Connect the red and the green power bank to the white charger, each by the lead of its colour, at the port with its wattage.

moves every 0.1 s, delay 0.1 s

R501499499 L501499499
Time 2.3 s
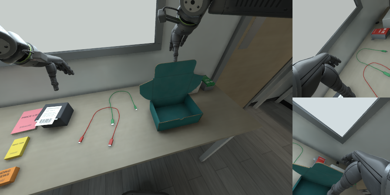C545 R526543361500600500504500600081t513490603i518589604m503590605r489590602l476588586e582501286 L422559340500600500496500400081t513510603i518411604m503410605r489410602l476412586e375532259 E502544

R501498499 L501497499
R501494499e500495501 L501493499e500493501
R501487499e500488501 L501487499e500487501
R501480498e500481501 L501481498e500480501
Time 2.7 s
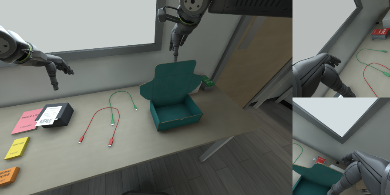C545 R526542361500600500504500600081t513490603i518589604m503590605r489590602l476588586e582502286 L422559341500600500496500400081t513510603i518411604m503410605r489410602l476412586e375532259 E502544

R501475498e499477500 L501475498e500476501
R501470498e499475500 L501469499e501472501
R501470499e499475500 L501469499e501472501
R501472499e499476501 L501471499e501473501
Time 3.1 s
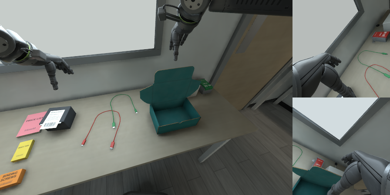C545 R526541361500600500504500600081t513490603i518589604m503590605r489590602l476588586e582502286 L422558340500600500496500400081t513510603i518411604m503410605r489410602l476412586e375533259 E502544

R501474499e499476501 L501474499e501475501
R501476499e500477501 L501476499e500475501
R501476499e500476501 L501476499e500475501
R501476499e500476501 L501475499e500474501
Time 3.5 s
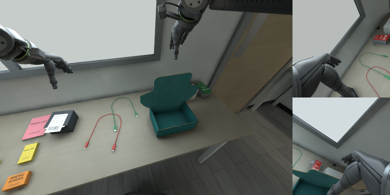C545 R526541361500600500504500600081t513490603i518589604m503590605r489590602l476588586e582502286 L422557340500600500496500400081t513510603i518411604m503410605r489410602l476412586e375532259 E502544

R501474499e500475501 L501474499e500474501
R501473498e500474501 L501472498e501473501
R502473498e500474500 L501473498e500473501
R502473498e499475500 L501473498e501473501
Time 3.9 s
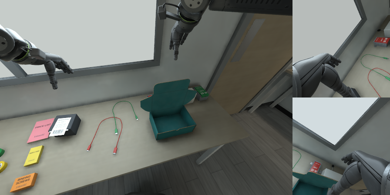C545 R526541361500600500504500600081t513490603i518589604m503590605r489590602l476588586e582502286 L422557340500600500496500400081t513510603i518411604m503410605r489410602l476412586e375533259 E502544

R501476499e499477501 L501476499e501475501
R501477499e499477502 L501476499e500476501
R501476499e500476502 L501475499e500475501
R501475499e500475501 L501474499e500474501
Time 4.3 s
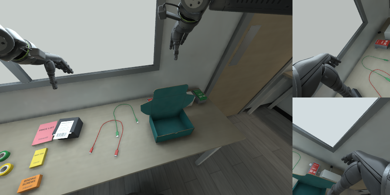C545 R526541361500600500504500600081t513490603i518589604m503590605r489590602l476588586e582502286 L422557340500600500496500400081t513510603i518411604m503410605r489410602l476412586e375532259 E502544

R501477498e500475501 L501477499e500474500
R501482498e500478501 L501482498e500478500
R501488499e500486501 L501488498e500485500
hold
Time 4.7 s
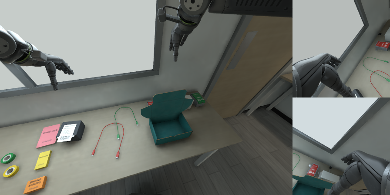C545 R526542361500600500503500600081t513490603i518589604m503590605r489590602l476588586e582502286 L422559340500600500496500400081t513510603i518411604m503410605r489410602l476412586e375533259 E502544

R501498499
hold
hold
hold
R505504487
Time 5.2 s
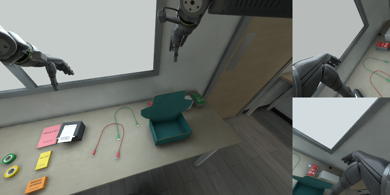C545 R526543361500600500504500600081t513490603i518589604m503590605r489590602l476588586e582501286 L422559340500600500496500400081t513510603i518411604m503410605r489410602l476412586e375532258 E502544

R509512475
R516524461500499500500
R520534455500498500500
R523544455500496500500e536511480
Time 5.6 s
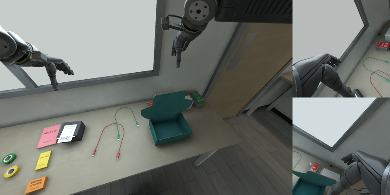C545 R529547354500600500503500600081t513490603i518589604m503590605r489590602l476588586e588501282 L422559340500600500496500400081t513510603i518411604m503410605r489410602l476412586e375532258 E502544

R524551459499495500500e535516483
R523556464499495500500e535525489
R523559469499495500500e536537495
R522561475499494500500e536548499
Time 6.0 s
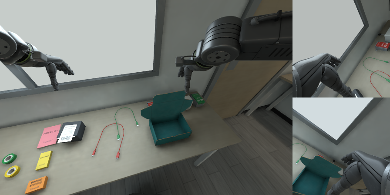C545 R536565339500600501498499600081t513490603i518589604m503590605r489590602l476588586e601507276 L422559340500600500496500400081t513510603i518411604m503410605r489410602l476412586e375532259 E502544

R522562479499493500500e533552499
R521563482500494500500e529555498 L501499499
R519564485500494500500e525555497
R517565488500494500500e521553495
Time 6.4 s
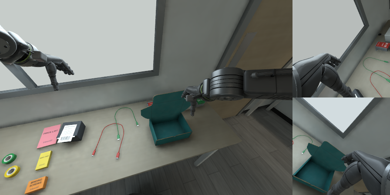C545 R544587331500600500490500600081t513490603i518589604m503590605r489590602l476588586e613525275 L422559340500600500496500400081t513510603i518411604m503410605r489410602l476412586e375532259 E502544

R516566491500494500500e516551494
R515567494500495500500
R513567496500496500500e507540498
R511568498500496500500e501539502 Le500499500
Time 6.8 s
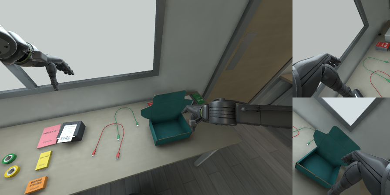C545 R550611328500600500483500599081t513490603i518589604m503590605r489590602l476588586e619544273 L422559341500600500496500400081t513510603i518411604m503410605r489410602l476412586e375532259 E502544

R508567500500496500500e497536506
R506560502e492530511
R503551503501498500500
R501538503
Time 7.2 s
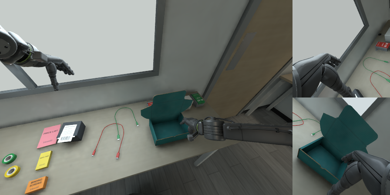C545 R553636328500600500478500598081t513490603i518589604m503590605r489590602l476588586e619557275 L422559341500600500496500400081t513510603i518411604m503410605r489410602l476412586e375532259 E502544

R500527502
R500514501
hold
hold
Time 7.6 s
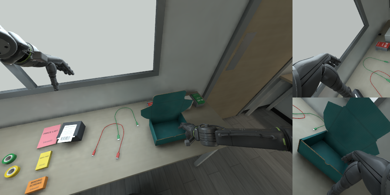C545 R554647329500600500477500597081t513490603i518589604m503590605r489590602l476588586e616563278 L422559340500600500496500400081t513510603i518411604m503410605r489410602l476412586e375532259 E502544

hold
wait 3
R500499498
hold
hold
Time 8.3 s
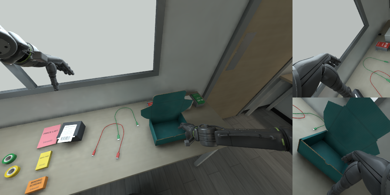C545 R553647329500600500477500597081t513490603i518589604m503590605r489590602l476588586e616563278 L422559341500600500496500400081t513510603i518411604m503410605r489410602l476412586e375532259 E502544

hold
R501507500
R501515500499500500500
R500522500
R500525499
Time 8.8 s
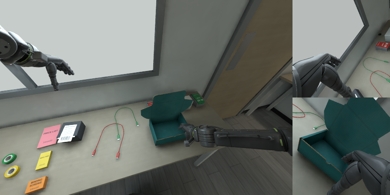C545 R554650329500600500477500597081t513490603i518589604m503590605r489590602l476588586e616564278 L422559341500600500496500400081t513510603i518411604m503410605r489410602l476412586e375532259 E502544

R500525499e493513506
R500524499e493512506
R503519498e496510502
R506514496501501500500e499509498
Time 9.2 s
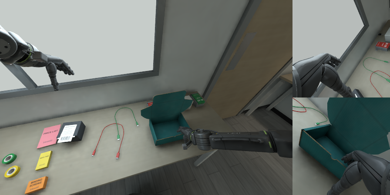C545 R553659329500600499477501597081t513490603i518589604m503590605r489590602l476588586e613569280 L422559341500600500496500400081t513510603i518411604m503410605r489410602l476412586e375532259 E502544

R508508495e502505495
R509505494501501499500e503503494
R509502494501501499500e503502494
R509501495501502499500e504500494
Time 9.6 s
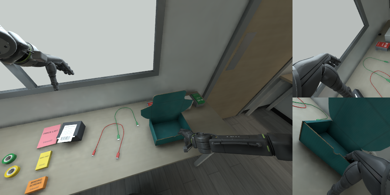C545 R556663328500600500478500598081t513490603i518589604m503590605r489590602l476588586e614572279 L422559340500600500496500400081t513510603i518411604m503410605r489410602l476412586e375532259 E502544

R509501494501502499500e504500494
R510501494e505499493
R511500494502501499500e505500492
R513500493502502499500e506499491
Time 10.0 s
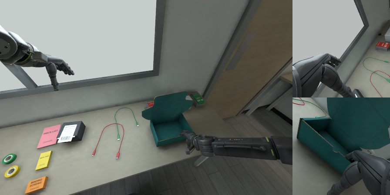C545 R559664326502600501480499598081t513490603i518590604m503590605r489590602l476588586e615572276 L422559341500600500496500400081t513510603i518411604m503410605r489410602l476412586e375532259 E502544

R517501492502502499500
R520501491502502498500
R523501490502503498500
R526501489502503498500i500499500
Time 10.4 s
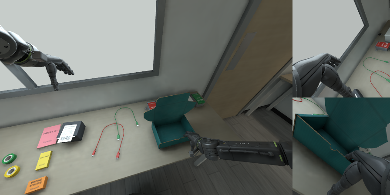C545 R565664324503600504482497598081t513490603i518590604m503590605r489590602l476588586e618571272 L422559341500600500496500400081t513510603i518411604m503410605r489410602l476412586e375532259 E502544

R531501489503504498500
R536502489503504497500
R539502490503505497500
R540502491504505497500i500501500
